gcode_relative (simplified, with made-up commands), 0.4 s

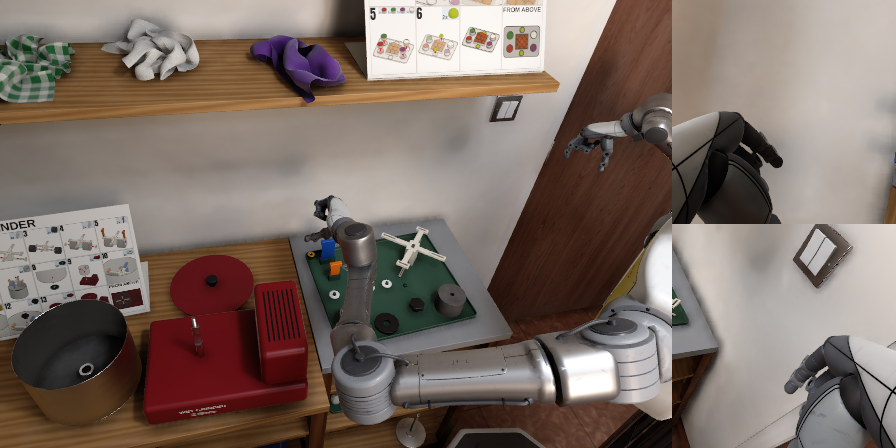R 375 -556 1152, 0 0 -100, 100 0 0, 58, tips 10 -1 134, 16 99 136, 7 47 80, -11 44 72. L 787 155 1077, 74 12 -67, -45 82 -35, 59, tips 10 1 134, 16 -102 136, 7 -47 81, -11 -44 72. Base. Camera 176 842 1915, 46 -58 -67, -74 -67 7

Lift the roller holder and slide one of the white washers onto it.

T1 G91 G1 X43.5 Y65.7 Z-23.7 A0.0 B0.2 C-1.5 S39.0
T1 M100 (thumb) 1.6 9.8 0.2
T1 M100 (index) -0.1 -7.3 0.2
T2 G91 G1 X-43.3 Y-20.7 Z-21.8 A-8.2 B12.5 C2.0 S38.4
T2 M100 (thumb) 2.0 -11.9 0.1
T2 M100 (index) -0.2 12.2 0.1
